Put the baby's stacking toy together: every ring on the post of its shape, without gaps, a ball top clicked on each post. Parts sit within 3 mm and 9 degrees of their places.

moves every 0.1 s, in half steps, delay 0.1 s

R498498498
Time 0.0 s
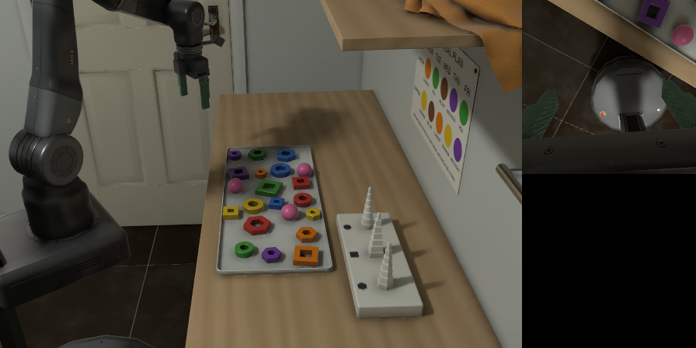C529 R451647612500600500557500418110e395540557

B501501495
B505504481
R500500500 B511508464
B515511449
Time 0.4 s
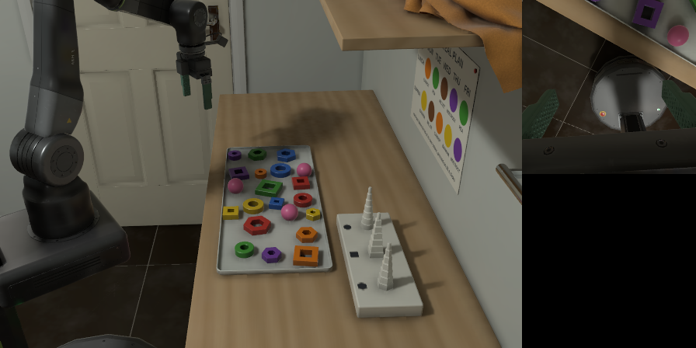C529 R455647610500600500554500416110e396540557

B518513440
B519513436
B518512438
B515511447
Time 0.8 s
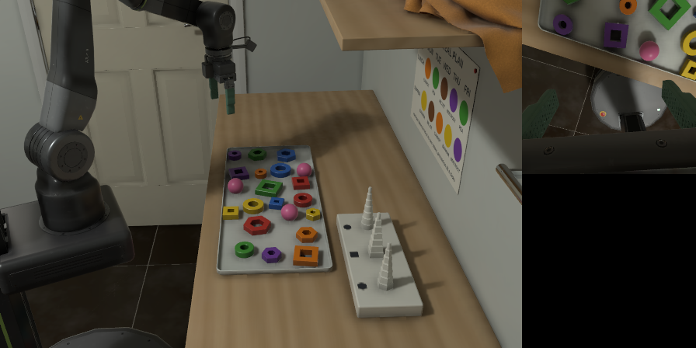C529 R473647602500600500538500408110e406540559

B511508460
B506505478
hold
hold
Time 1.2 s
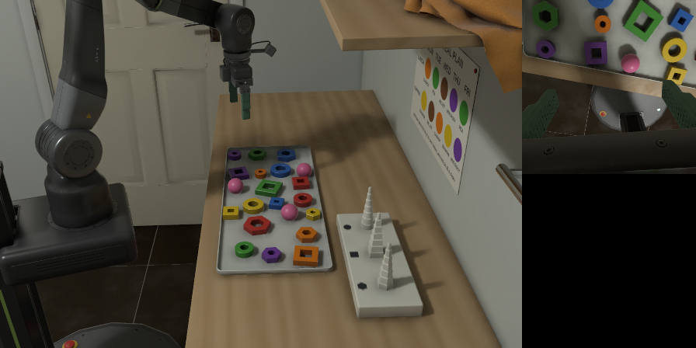C529 R483647595500600500529500404110e412540560

hold
hold
R512510503500500502462
R527526508500498504500
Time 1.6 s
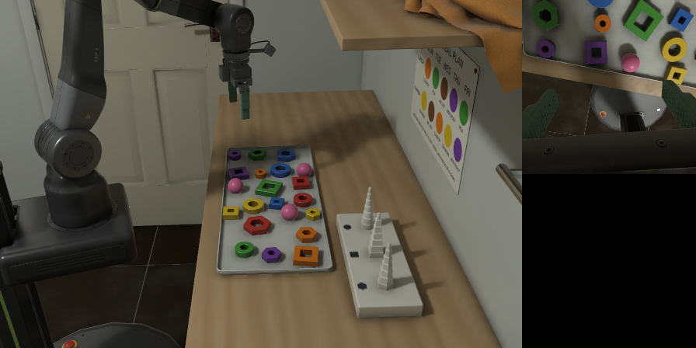C529 R482647595500600500529500404110e412540560

R541552516495494512500
R547574518492490521500
R551586517492488525500
R549588514492488525500
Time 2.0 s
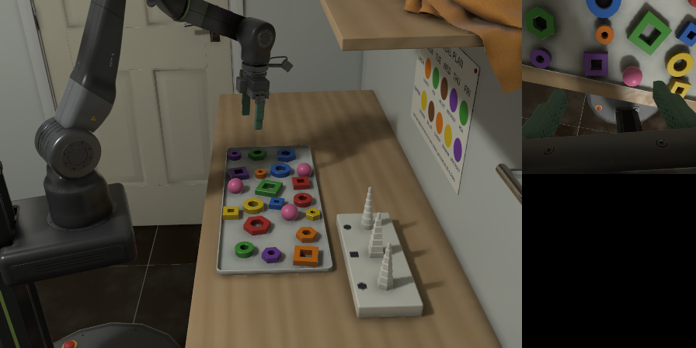C529 R490658598491600496533500406091e426547569

R547586516490488525500
R547584516488488525500
R545578514488488523500
R541568512490490521500
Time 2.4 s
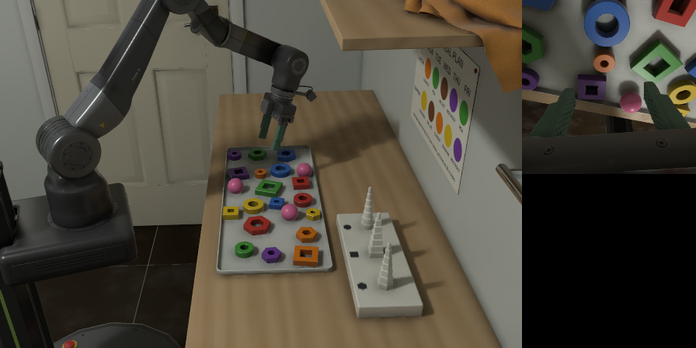C529 R502679602470594485543500410072e448565582

R531546509493492515500
R520528506495496510500
R508510503
R502502498
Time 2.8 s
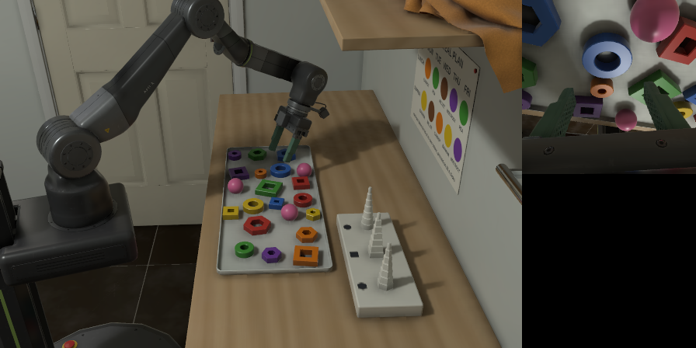C529 R508688604461590479547500412072e460582588

R500498498
hold
R500502500
R498524498500498500500
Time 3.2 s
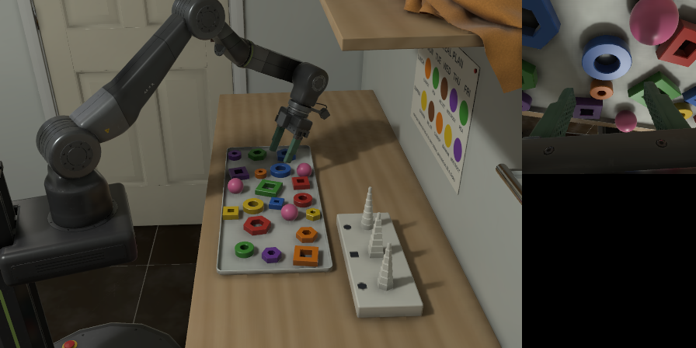C529 R509688604461590479547500412072e460582588

R498546498
R498550500
R500538500
R498524498
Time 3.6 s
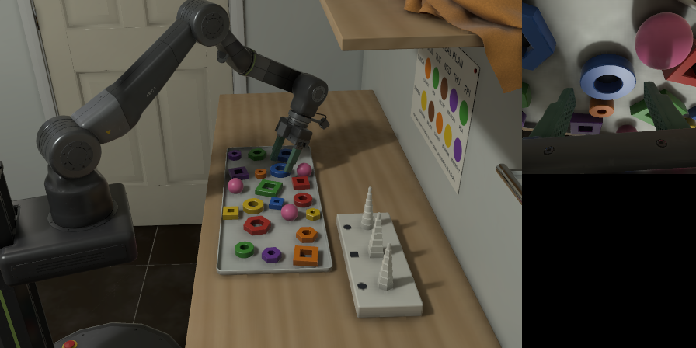C529 R509697605461590479548500412072e463587590

R498514498
R498506498
hold
hold
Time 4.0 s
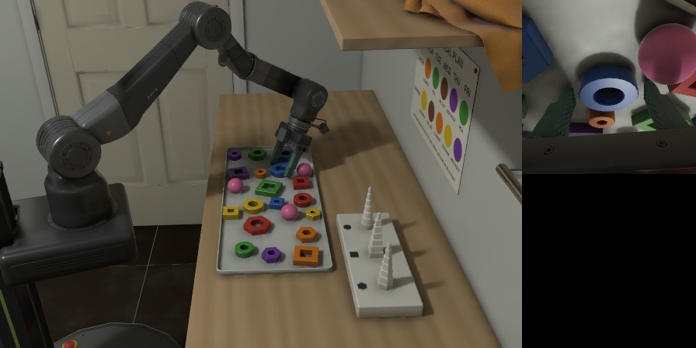C529 R509700604461590479548500412072e464589591

R498498500502500500474
hold
hold
hold
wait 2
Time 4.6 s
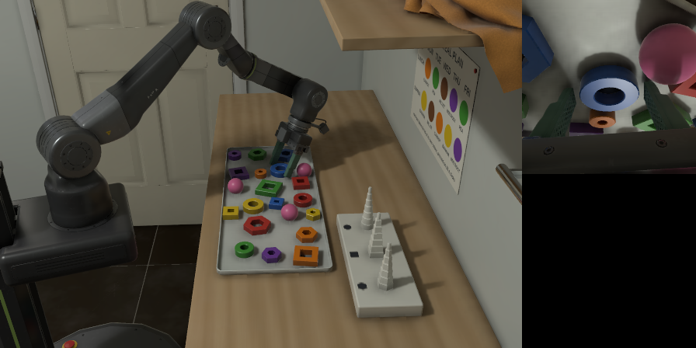C529 R509700605461590480548500412072e464589591

hold
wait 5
R498498496
hold
hold
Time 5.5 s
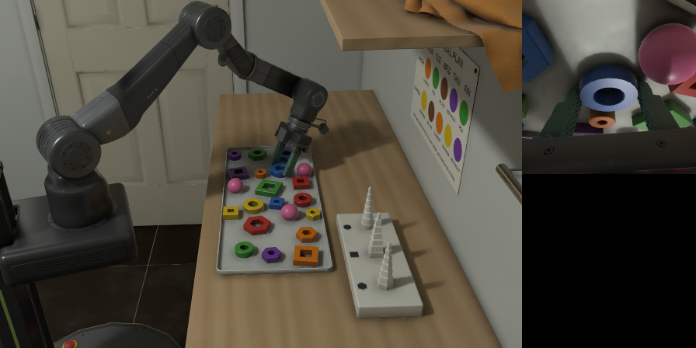C529 R509700604461590479548500412059e464589591

hold
R503476494
R508454483500498498500
R524442456500494498500
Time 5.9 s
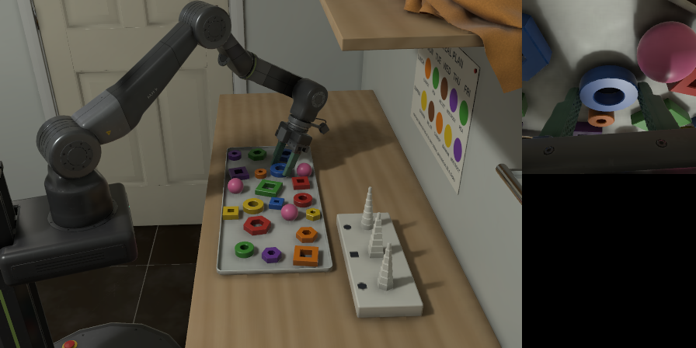C529 R509699604461590479548500412059e463588590

R538442431500486500500
R550444416500476502500
R550448410498470500500
R552450410498466500500
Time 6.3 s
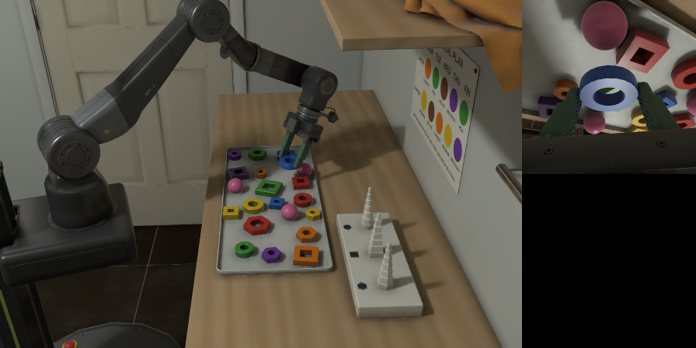C529 R516686591464590476556501417059e464582582

R552452410500464500500
R554456408500464500500
R554458408498464498500
R554460408498464498500
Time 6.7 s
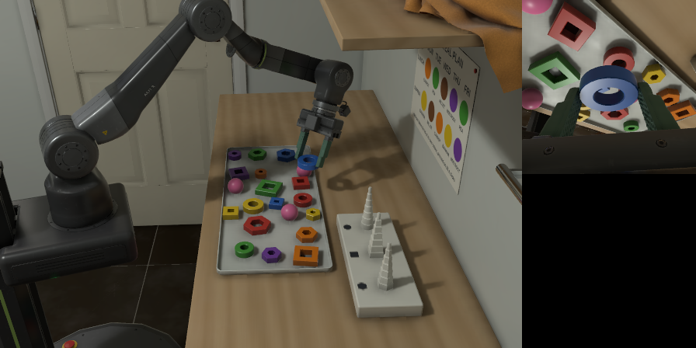C529 R528676572471590468576501435059e466579574

R554460408498464500500
R554462408500466500500
R556464409500466498500
R556466409500464498500
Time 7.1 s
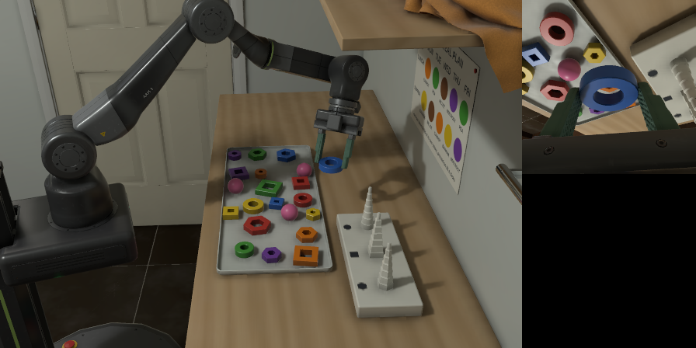C529 R540668552480590461590501457059e468578565

R554470408498464500500
R552476414498468498500
R547484424500472498500
R535492445500478500500
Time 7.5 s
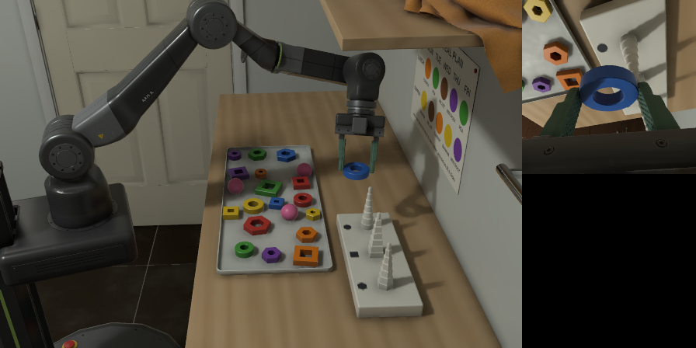C529 R552662532491590457598500481059e471578555

R521498466498486500500
R509500485498492498500
hold
hold
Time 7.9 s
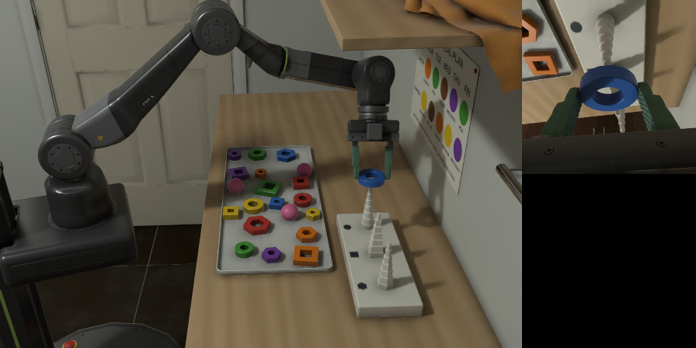C529 R558661524497590456600500493059e473580551

hold
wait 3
R496496502
hold
R498498502
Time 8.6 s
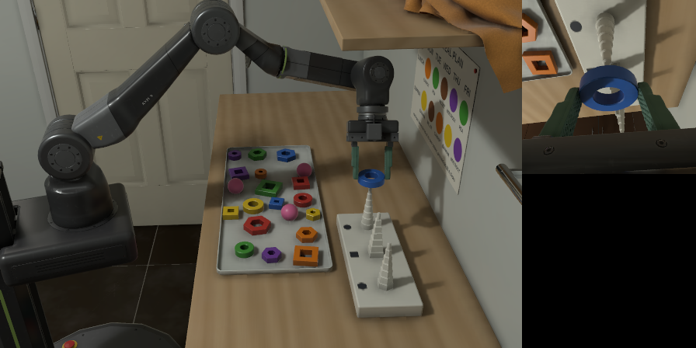C529 R558661524497590456600500493059e472579551

hold
hold
R498518502
R498542502
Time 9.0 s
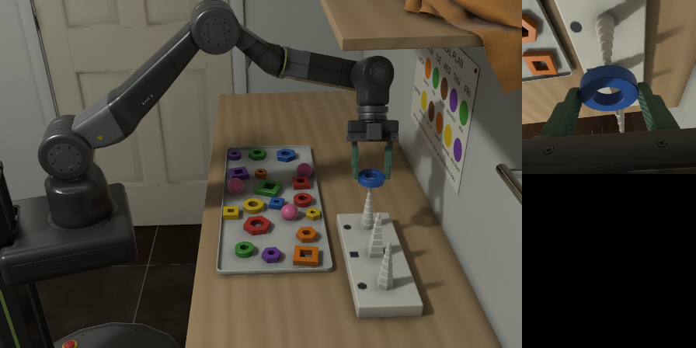C529 R558662524497590456600500493059e472579551

R498562502
R498572500
R498576500
R498576500
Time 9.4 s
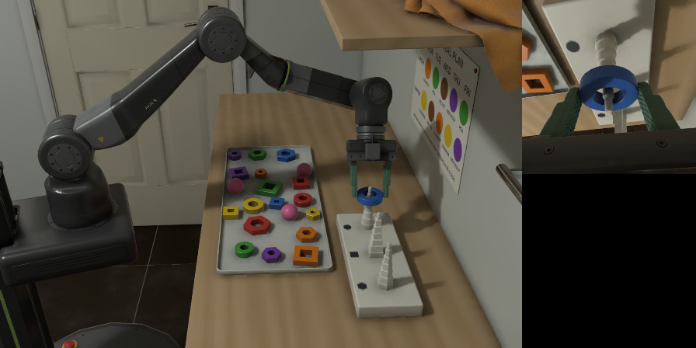C529 R558676524497590456600500493059e476584552

R496568500
R496558502
R498538502
R498524502
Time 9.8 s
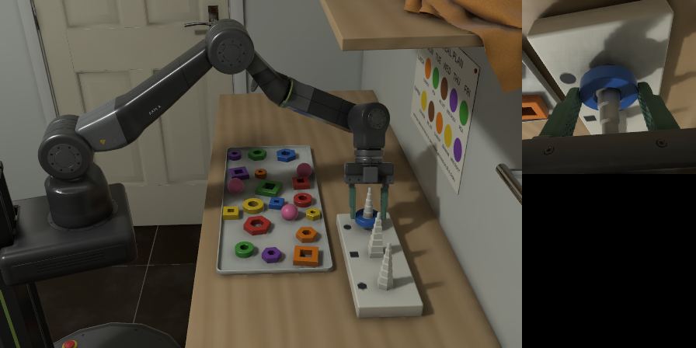C529 R558690524497590456600500493059e480591553

R498512500
R498508500
R498504500
hold
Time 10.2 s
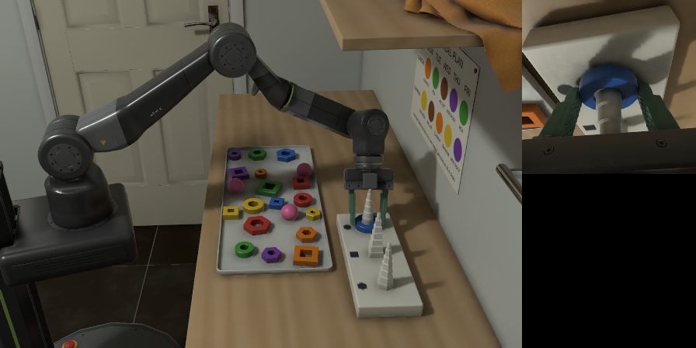C529 R558693524497590456600500493059e481593553

hold
R498500500500500500516
hold
hold
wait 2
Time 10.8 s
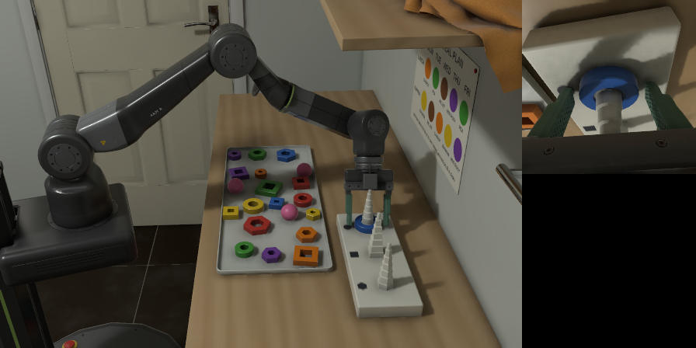C529 R558693524497590456600500493075e481593553

hold
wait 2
R498474502
R498446502
R498416500
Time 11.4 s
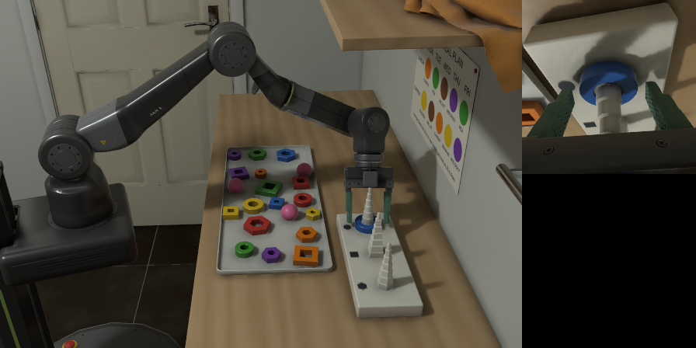C529 R558690524497590456600500493075e480592553

R496398500
R488388501500504500500
R473394506500506500497
R445416509500508500500
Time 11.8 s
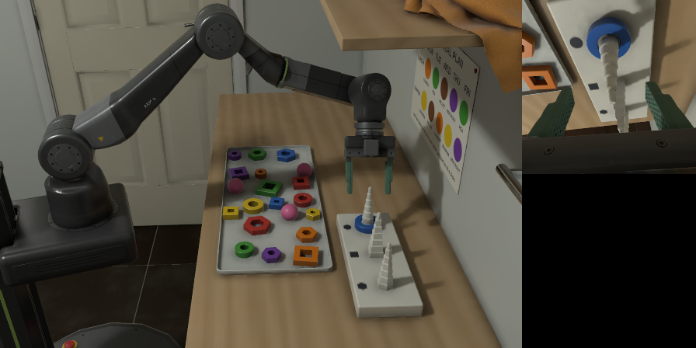C529 R556668524497590456600500491075e474582552

R416446515500510502500
R398484517500512502500
R392516519500512500500
R394538519500512500500
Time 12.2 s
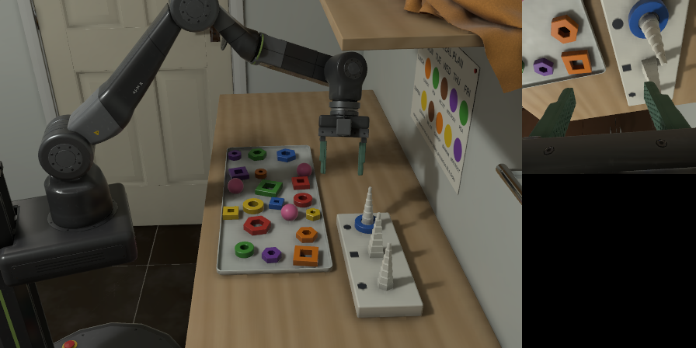C529 R539660528493590457599500484072e462567552

R398546519500512502500
R402554517500512502500
R404558516502512500500
R406562516502512500500
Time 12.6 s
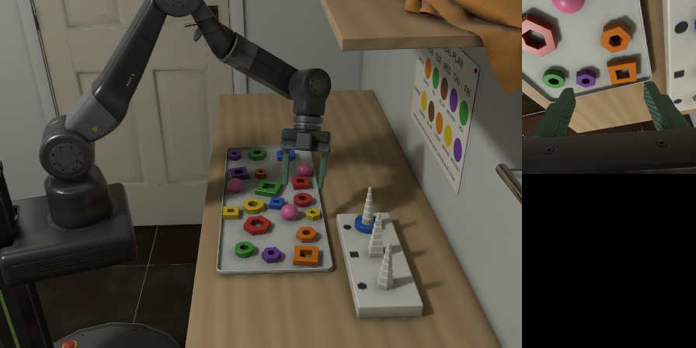C529 R517671531489590457597500475072e454560554

R408562516500512500500
R414558517500510502500
R425548513500510500500
R443534509502508500500
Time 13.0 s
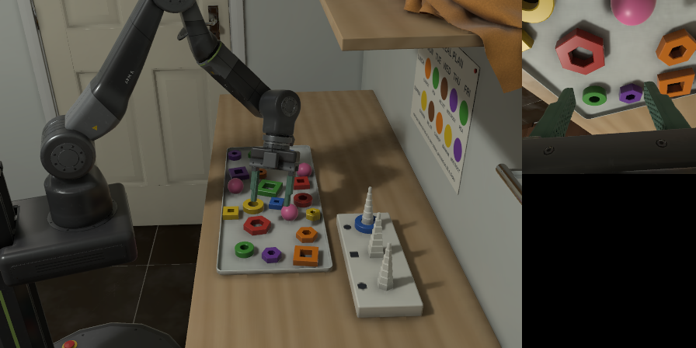C529 R498684535486590458595500468072e451558558

R463520507
R482508502500502500500
hold
R498500500
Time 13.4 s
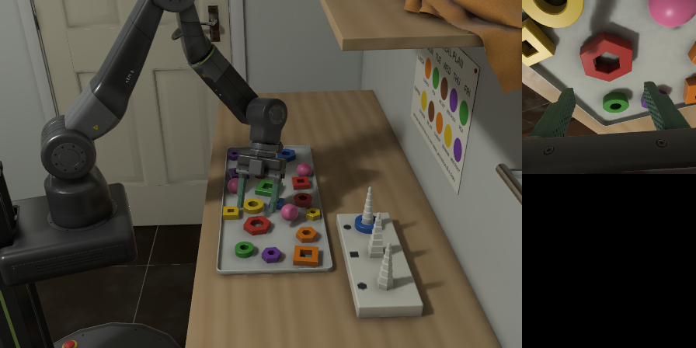C529 R492688536485590459594500465072e451558559

hold
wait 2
R498524500
R498548500
R500552500
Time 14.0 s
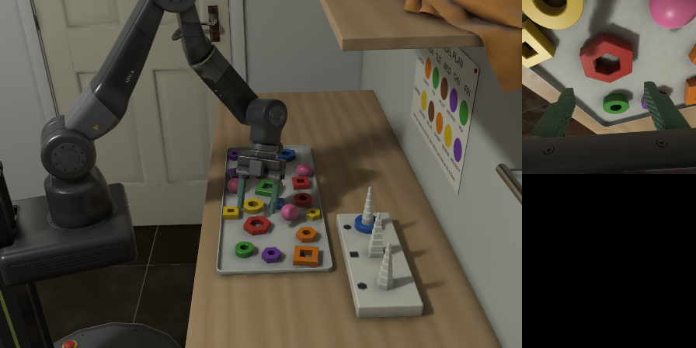C529 R492689536485590459594500465072e452560560

R500538500
R498526498
R496516498
hold
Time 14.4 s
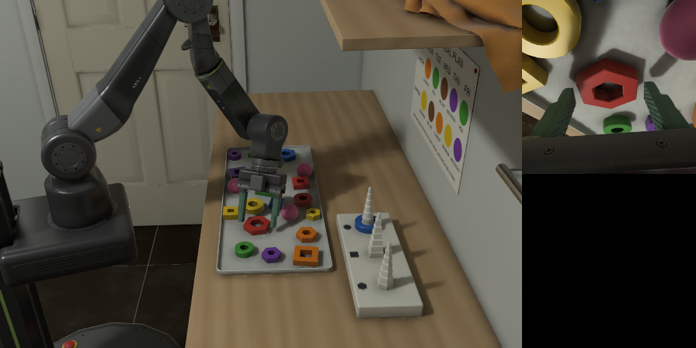C529 R492699536485590459594500465072e458565562

hold
R500498502500500500474
hold
R498500500
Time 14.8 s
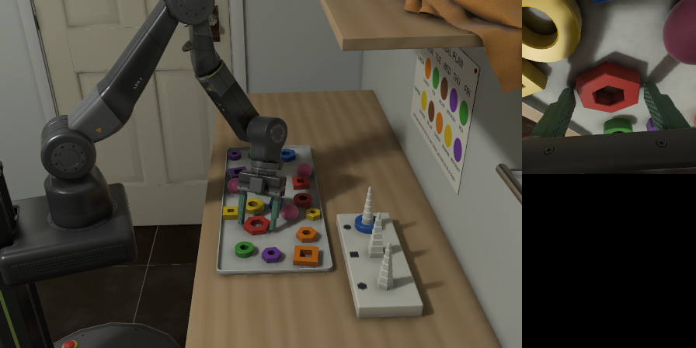C529 R492700536485590459594500465072e459566562

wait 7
R500500498
hold
hold
hold
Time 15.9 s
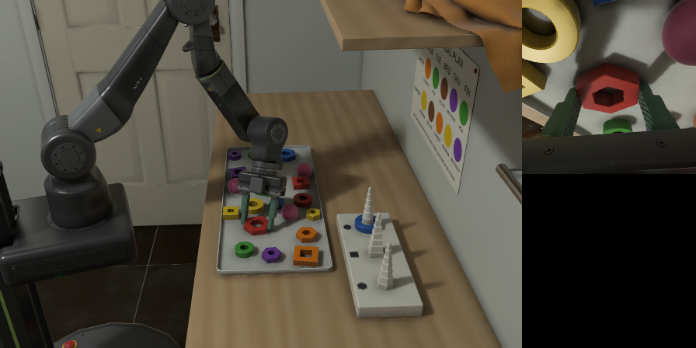C529 R492700536485590459594500465059e459566562

R500478498
R505452492500498500500
R525432472500496500500
R546426452500496500500
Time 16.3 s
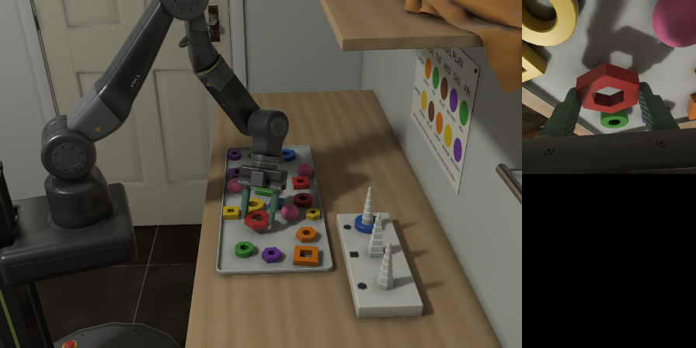C529 R493695535485590459594500465059e456563560

R562430439500492500500
R568440434500488500500
R570448430500488500500
R573454426498488500500
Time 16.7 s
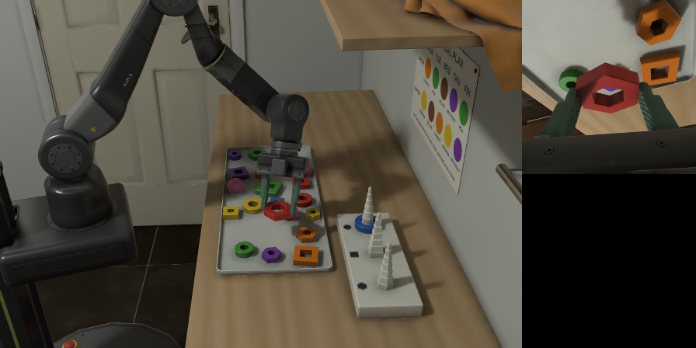C529 R505681523487590459596501471059e453558551

R575458426498486498500
R575460426498486498500
R575462426498488500500
R577466424500488500500
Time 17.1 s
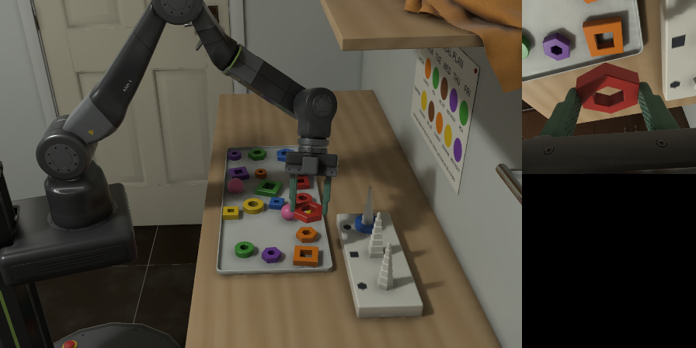C529 R523671505491590457598500481059e456561543

R579468425500486498500
R577470424498486498500
R577472424498488498500
R577478424500488500500
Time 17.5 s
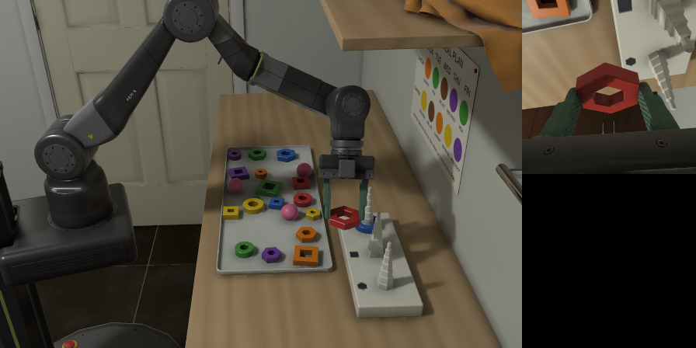C529 R538665491495590457599501489059e463567534

R573484428500488500500
R564490437498490498500
R546494456498492498500
R528498474498494498500
